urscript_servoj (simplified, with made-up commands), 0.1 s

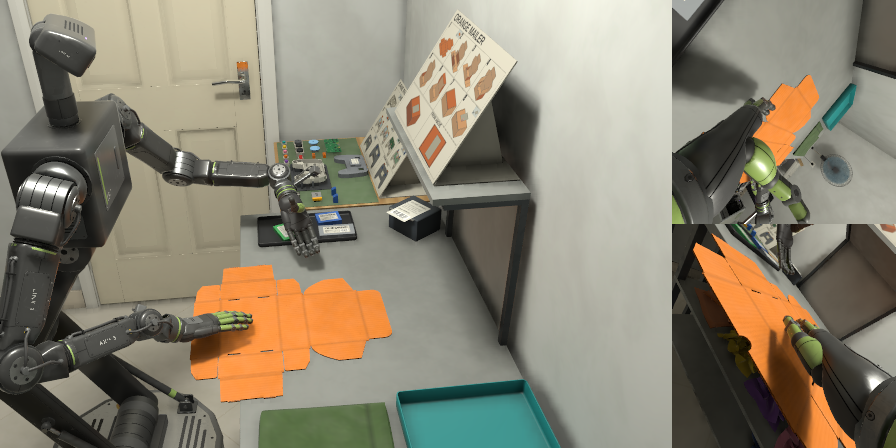R joints -17 41 -40 118 -15 -28 31, 309 -120 745, 33 8 -94, 74 59 31, 30, tips 56 104 75, 27 143 97, 4 153 101, -17 144 97, -40 123 85. L joints 24 35 -20 73 104 -67 77, 526 175 904, 10 -98 20, -36 15 92, 96, tips 15 36 106, 21 -130 107, 4 -130 108, -13 -131 104, -31 -125 83. Torso joints 460. Base. Camera 573 -1377 1850, 2 86 -52, 100 -3 -1
right: servoj([-0.2916, 0.7192, -0.6909, 2.0667, -0.2637, -0.4813, 0.5392])
right: rq_move(175)
right: set_thumb([0.056, 0.104, 0.075])
right: set_index([0.027, 0.143, 0.097])
right: set_middle([0.004, 0.153, 0.101])
right: set_ring([-0.017, 0.144, 0.097])
right: set_little([-0.040, 0.123, 0.085])
left: servoj([0.4111, 0.6099, -0.3517, 1.2721, 1.8237, -1.1627, 1.3355])
left: rq_move(0)
left: set_thumb([0.015, 0.036, 0.106])
left: set_index([0.021, -0.130, 0.107])
left: set_middle([0.004, -0.130, 0.108])
left: set_ring([-0.013, -0.131, 0.104])
left: set_little([-0.031, -0.125, 0.083])
set_torso([0.460])
set_base([0.000, 0.000, 0.0000])

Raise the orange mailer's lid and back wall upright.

right: set_thumb([0.055, 0.104, 0.074])
right: set_middle([0.004, 0.154, 0.101])
right: set_ring([-0.017, 0.145, 0.097])
left: servoj([0.4368, 0.5909, -0.3622, 1.2093, 1.8369, -1.1645, 1.4456])
set_base([0.000, 0.000, 0.0002])
